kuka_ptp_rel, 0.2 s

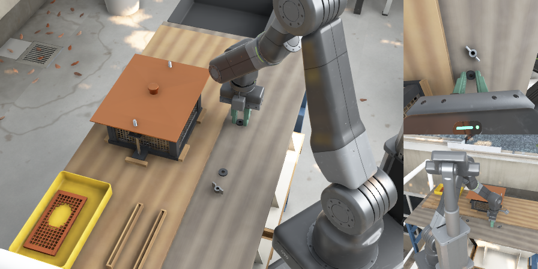R joints 84 36 100 0 45 58, 42 -434 862, 0 0 -100, -61 79 0, 21. Torso joints 418. Camera 689 357 1894, -37 -57 -73, -83 55 -1

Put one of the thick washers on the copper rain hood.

PTP_REL {A1 0.04, A2 -1.58, A3 -0.45, A4 0.00, A5 2.01, A6 -0.04}
GRIP(0.1)
